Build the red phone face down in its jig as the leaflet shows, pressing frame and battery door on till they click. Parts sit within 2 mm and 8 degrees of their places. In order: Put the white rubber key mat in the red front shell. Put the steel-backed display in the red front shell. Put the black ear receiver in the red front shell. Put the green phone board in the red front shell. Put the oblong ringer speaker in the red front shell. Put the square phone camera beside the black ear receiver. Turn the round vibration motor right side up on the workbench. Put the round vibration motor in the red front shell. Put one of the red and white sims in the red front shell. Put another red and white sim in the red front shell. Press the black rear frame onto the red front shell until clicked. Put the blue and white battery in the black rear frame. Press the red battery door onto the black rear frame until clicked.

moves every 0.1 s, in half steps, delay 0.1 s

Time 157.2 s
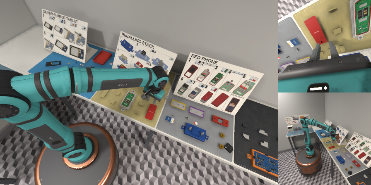C555 R531680355499600501417499555029

R663498448499526498500
R663500448499526498500
R662502450499524498500
R658510451499522498500
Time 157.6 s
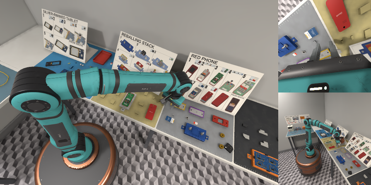C555 R557680347499600500425499566029

R651522451499520499500
R628538459499516499500
R601550467
R566550479500506497500
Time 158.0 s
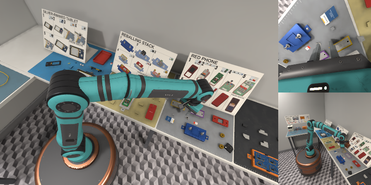C555 R580684340499600500433499574029

R542542487
R519526493
R508514497
hold
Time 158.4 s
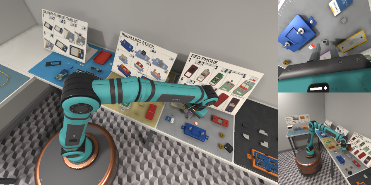C555 R587690338500600500434500575029

hold
hold
R497510500
R497522500
R497526500
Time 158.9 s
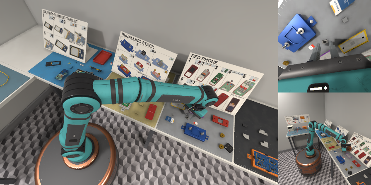C555 R587691337500600500434500575029

R499524502
R497518500
R497512500
R498506499
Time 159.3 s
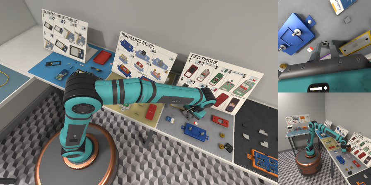C555 R587696338500600500434500575029

R498502499
hold
R497498500500500500486
hold
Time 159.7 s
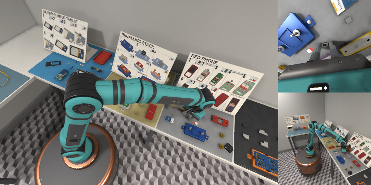C555 R587697337500600500434500575029

hold
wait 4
R498492499
R498486499
R497476500
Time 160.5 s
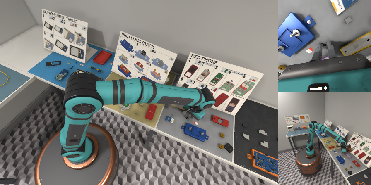C555 R587697338500600500434500575019

R496466502
R486452504
R471440509
R445430521500496500500
